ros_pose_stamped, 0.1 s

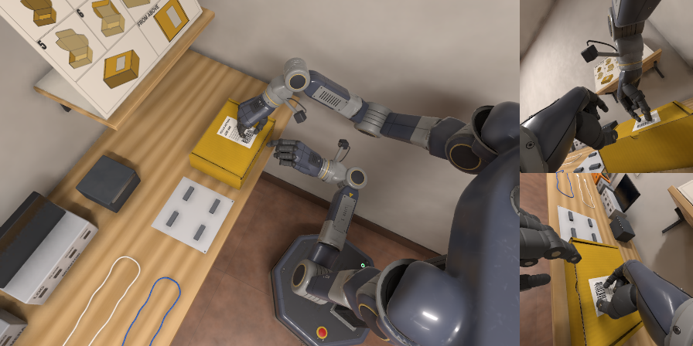R 574 -31 98, 4 -1 -100, 46 89 1, 14, tips 15 27 124, 15 67 125, 7 43 74, -10 40 66, -21 39 59. L 471 -13 137, 83 29 -47, -41 -25 -88, 25, tips 15 -19 124, 15 -75 125, 7 -43 74, -10 -40 66, -21 -39 59. Base. Camera 295 410 889, 19 -40 -90, -78 -62 11
right_pose: {position: {x: 0.5737, y: -0.0312, z: 0.0983}, orientation: {x: 0.236, y: 0.972, z: 0.000, w: 0.020}}
right_gripper: {position: 0.0136}
right_thumb: {thumb_x: 0.0148, thumb_y: 0.0266, thumb_z: 0.1245}
right_index: {index_x: 0.0150, index_y: 0.0669, index_z: 0.1254}
right_middle: {middle_x: 0.0065, middle_y: 0.0434, middle_z: 0.0740}
right_ring: {ring_x: -0.0097, ring_y: 0.0402, ring_z: 0.0664}
right_little: {little_x: -0.0215, little_y: 0.0390, little_z: 0.0593}
left_pose: {position: {x: 0.4708, y: -0.0128, z: 0.1373}, orientation: {x: -0.724, y: 0.459, z: -0.320, w: 0.404}}
left_gripper: {position: 0.0253}
left_thumb: {thumb_x: 0.0149, thumb_y: -0.0187, thumb_z: 0.1242}
left_index: {index_x: 0.0153, index_y: -0.0749, index_z: 0.1253}
left_middle: {middle_x: 0.0065, middle_y: -0.0432, middle_z: 0.0743}
left_ring: {ring_x: -0.0102, ring_y: -0.0399, ring_z: 0.0661}
left_little: {little_x: -0.0211, little_y: -0.0391, little_z: 0.0593}
base: {forward: 0.0000, left: 0.0000, turn_left: 0.000}

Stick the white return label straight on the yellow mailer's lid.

right_pose: {position: {x: 0.5737, y: -0.0308, z: 0.0890}, orientation: {x: 0.235, y: 0.972, z: -0.001, w: 0.018}}
right_gripper: {position: 0.0139}
right_thumb: {thumb_x: 0.0152, thumb_y: 0.0261, thumb_z: 0.1245}
right_index: {index_x: 0.0147, index_y: 0.0665, index_z: 0.1256}
right_ring: {ring_x: -0.0097, ring_y: 0.0402, ring_z: 0.0666}
right_little: {little_x: -0.0213, little_y: 0.0390, little_z: 0.0593}
left_pose: {position: {x: 0.4719, y: -0.0125, z: 0.1366}, orientation: {x: -0.725, y: 0.459, z: -0.319, w: 0.403}}
left_thumb: {thumb_x: 0.0148, thumb_y: -0.0185, thumb_z: 0.1242}
left_index: {index_x: 0.0154, index_y: -0.0749, index_z: 0.1253}
left_ring: {ring_x: -0.0103, ring_y: -0.0402, ring_z: 0.0655}
left_little: {little_x: -0.0216, little_y: -0.0390, little_z: 0.0593}
base: {forward: 0.0001, left: 0.0000, turn_left: 0.000}
